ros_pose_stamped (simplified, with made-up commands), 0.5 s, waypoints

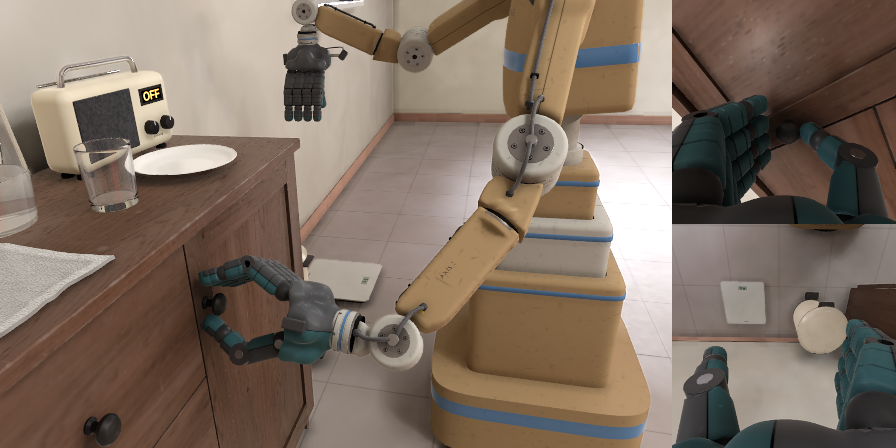R 661 -242 772, -1 0 -100, 0 100 0, 156, tips 0 -96 181, 43 93 184, 14 93 184, -14 93 184, -43 93 184. L 519 662 662, 99 -5 10, 11 51 -85, 42, tips 0 36 181, 43 -32 184, 14 -32 184, -14 -32 184, -43 -32 184. Camera 155 1272 1080, 26 -88 -40, -96 -27 -5
right_pose: {position: {x: 0.6612, y: -0.2416, z: 0.7722}, orientation: {x: 0.001, y: -1.000, z: -0.001, w: 0.005}}
right_gripper: {position: 0.1564}
right_thumb: {thumb_x: 0.0000, thumb_y: -0.0958, thumb_z: 0.1806}
right_index: {index_x: 0.0427, index_y: 0.0929, index_z: 0.1837}
right_middle: {middle_x: 0.0142, middle_y: 0.0929, middle_z: 0.1837}
right_ring: {ring_x: -0.0142, ring_y: 0.0929, ring_z: 0.1837}
right_little: {little_x: -0.0427, little_y: 0.0929, little_z: 0.1837}
left_pose: {position: {x: 0.5185, y: 0.6625, z: 0.6622}, orientation: {x: -0.315, y: 0.593, z: -0.381, w: 0.635}}
left_gripper: {position: 0.0419}
left_thumb: {thumb_x: 0.0000, thumb_y: 0.0360, thumb_z: 0.1808}
left_index: {index_x: 0.0427, index_y: -0.0317, index_z: 0.1838}
left_middle: {middle_x: 0.0142, middle_y: -0.0317, middle_z: 0.1838}
left_ring: {ring_x: -0.0142, ring_y: -0.0317, ring_z: 0.1838}
left_little: {little_x: -0.0427, little_y: -0.0317, little_z: 0.1838}

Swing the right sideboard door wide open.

right_pose: {position: {x: 0.6611, y: -0.2417, z: 0.7721}, orientation: {x: 0.001, y: -1.000, z: -0.001, w: 0.005}}
left_pose: {position: {x: 0.5205, y: 0.6626, z: 0.6622}, orientation: {x: -0.316, y: 0.594, z: -0.380, w: 0.635}}
left_gripper: {position: 0.0352}
left_thumb: {thumb_x: 0.0000, thumb_y: 0.0350, thumb_z: 0.1798}
left_index: {index_x: 0.0427, index_y: -0.0257, index_z: 0.1838}
left_middle: {middle_x: 0.0142, middle_y: -0.0257, middle_z: 0.1838}
left_ring: {ring_x: -0.0142, ring_y: -0.0257, ring_z: 0.1838}
left_little: {little_x: -0.0427, little_y: -0.0257, little_z: 0.1838}
